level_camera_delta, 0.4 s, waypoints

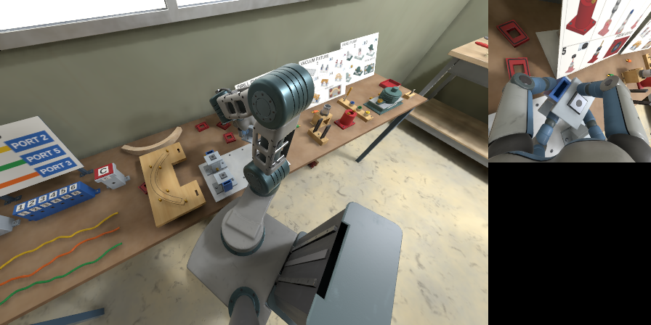R 27 551 615, 28 80 53, 88 0 -47, 70, tips 0 -44 157, 31 0 154, 0 45 157, -35 0 155. Base. Head -55 55. Camera 1546, 0 82 57, 100 0 0

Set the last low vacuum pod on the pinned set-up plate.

R538505494500535499485t500516496i493500498m501474491r510499497 B500500500
